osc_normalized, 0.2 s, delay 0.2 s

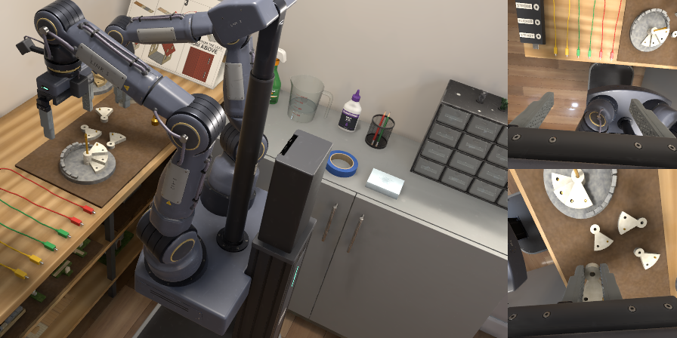R 433 -147 1027, 0 0 -100, 98 -22 0, 22. L 303 218 1246, 0 0 -100, 0 -100 0, 110. Base. Camera -359 936 1983, 24 -71 -66, -89 -43 14

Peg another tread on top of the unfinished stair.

[0.039, 0.276, 0.000, -0.006, 0.006, 0.253, 1.00, 0.000, 0.002, 0.000, 0.000, 0.000, 0.000, -1.00, 0.000, 0.000, 0.000]
